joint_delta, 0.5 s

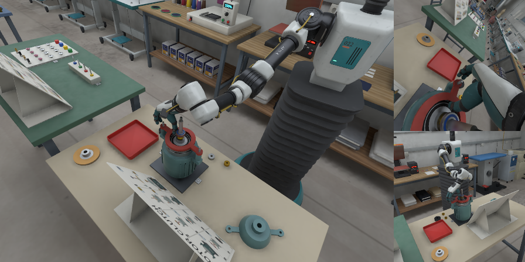R joints 51 19 48 -25 -97 84, 546 -520 207, 0 0 -100, -21 -98 0, 72, tips 15 3 124, 24 90 126, 6 90 125, -10 40 66, -21 39 60. Torso joints 374. Base. Camera 1012 -185 770, -64 -28 -71, -47 88 8

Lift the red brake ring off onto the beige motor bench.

R498498487501513506470t501530497i498485499m500483497r500500497l500500497 B500500500
